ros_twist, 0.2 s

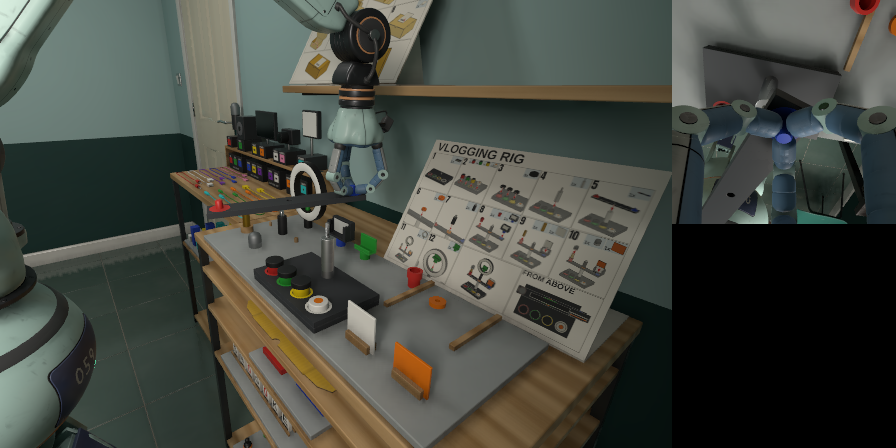R 508 73 1017, -1 4 -100, -1 -100 -4, 6, tips 0 -10 132, 9 5 132, -11 6 132. Base. Camera 281 -512 1195, 30 89 -35, 95 -32 1

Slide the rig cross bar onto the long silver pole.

twist: {linear: {x: -0.003, y: -0.097, z: -0.029}, angular: {x: 0.03, y: 0.03, z: -1.27}}
gripper: {position: 0.017}
thumb: {thumb_x: 0.000, thumb_y: 0.000, thumb_z: 0.000}
index: {index_x: 0.000, index_y: 0.000, index_z: 0.000}
middle: {middle_x: 0.005, middle_y: 0.001, middle_z: -0.005}
cmd_vel: {linear: {x: 0.000, y: 0.000}, angular: {z: 0.00}}
